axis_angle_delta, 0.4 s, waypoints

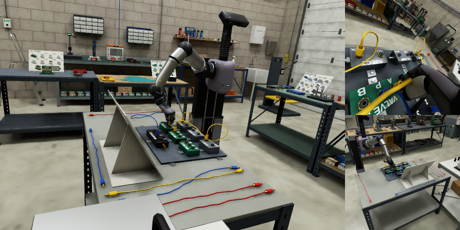R 350 -429 75, -12 12 -99, 79 61 -3, 1, tips 12 31 104, 14 51 105, 6 38 53, -8 36 47. Base. Camera 1590 -775 503, -92 27 -29, 25 96 8

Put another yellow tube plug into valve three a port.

position: 0.0 0.0 -0.9; rotation: 0.42 0.87 -0.28 0.1; gripper: 0.0; thumb: 0.2 2.3 -1.1; index: 0.3 -2.3 -1.0; middle: 0.0 0.0 0.1; ring: 0.0 0.0 0.1
base: 0.0 0.0 0.0
